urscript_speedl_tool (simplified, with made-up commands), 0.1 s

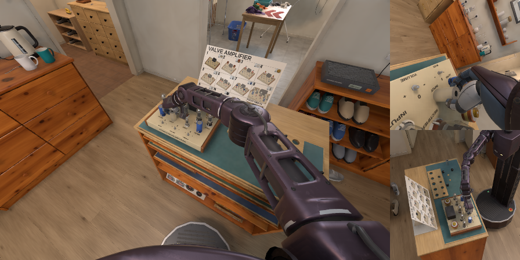R -109 506 503, 7 95 31, -97 -1 25, 23, tips 12 21 104, 20 57 105, 5 57 105, -9 36 47, -18 35 43. Base. Head 5 52. Camera 616, 0 79 62, 100 0 0

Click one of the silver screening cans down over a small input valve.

speedl(in_tool([0.007, -0.004, 0.035, 0.00, 0.00, 0.00]), a=5)
rq_move(231)
set_thumb([0.003, 0.011, -0.010])
set_index([0.000, 0.000, 0.000])
set_middle([0.000, 0.000, 0.000])
set_ring([0.000, 0.000, 0.000])
set_little([0.000, 0.000, 0.000])
set_base([0.000, 0.000, 0.00])
set_head([0.00, 0.00])
